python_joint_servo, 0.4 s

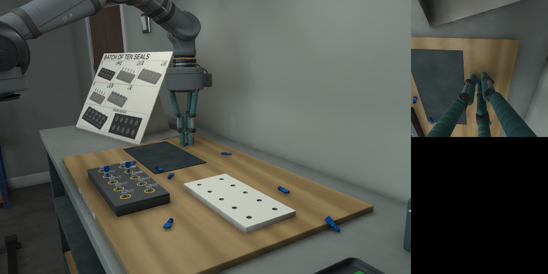R joints 20 -38 55 67 -22 71 45, 643 76 26, -4 -4 -100, 72 70 -6, 14. Torso joints 763. Base. Camera 223 -794 278, 47 85 -25, 87 -49 -4
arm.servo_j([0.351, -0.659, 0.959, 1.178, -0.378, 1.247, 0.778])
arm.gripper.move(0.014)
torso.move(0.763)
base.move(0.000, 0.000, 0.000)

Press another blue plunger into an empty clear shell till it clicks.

arm.servo_j([0.336, -0.641, 0.906, 1.173, -0.401, 1.318, 0.741])
arm.gripper.move(0.010)
